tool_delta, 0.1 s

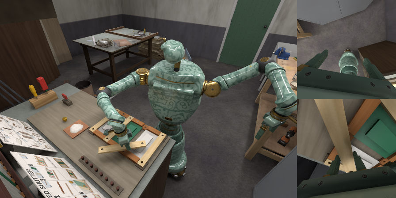R -106 733 519, 22 98 3, -22 1 98, 39. L 629 610 512, -1 100 0, -91 0 -42, 110. Base. Camera 827, 1 61 80, 100 -1 0

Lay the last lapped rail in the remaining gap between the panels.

R476540507492500467491 L500500500 B500500500
